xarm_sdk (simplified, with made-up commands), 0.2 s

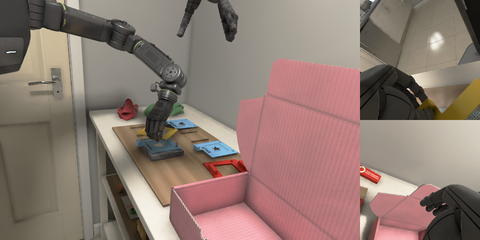R 575 7 1271, 0 0 -100, 100 0 0, 81, tips 13 -10 103, 18 89 104, 3 90 105, -11 90 102, -24 88 86. L 454 208 955, 1 5 -100, 40 91 5, 6, tips 15 -33 104, 19 -52 103, 2 -51 104, -11 -62 102, -23 -64 92. Base. Camera 549 -515 1262, -2 95 -33, 100 5 7
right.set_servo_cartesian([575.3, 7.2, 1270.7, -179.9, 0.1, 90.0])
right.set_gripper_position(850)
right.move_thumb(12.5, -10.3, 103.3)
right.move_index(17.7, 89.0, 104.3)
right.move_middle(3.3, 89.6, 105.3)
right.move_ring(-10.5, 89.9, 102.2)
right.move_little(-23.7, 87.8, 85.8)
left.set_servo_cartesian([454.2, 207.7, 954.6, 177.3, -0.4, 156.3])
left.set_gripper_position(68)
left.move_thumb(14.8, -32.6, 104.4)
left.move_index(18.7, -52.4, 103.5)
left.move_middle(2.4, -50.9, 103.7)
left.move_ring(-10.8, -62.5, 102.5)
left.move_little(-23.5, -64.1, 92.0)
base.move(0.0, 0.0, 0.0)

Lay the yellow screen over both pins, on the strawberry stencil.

right.set_servo_cartesian([575.1, 7.1, 1270.7, -179.9, 0.1, 90.0])
left.set_servo_cartesian([436.1, 212.3, 951.7, 176.7, -0.7, 136.8])
left.set_gripper_position(0)
left.move_thumb(15.8, -51.0, 96.6)
left.move_index(17.7, -42.9, 100.3)
left.move_middle(3.1, -43.8, 100.7)
left.move_ring(-10.8, -63.0, 102.4)
left.move_little(-23.4, -64.1, 92.0)
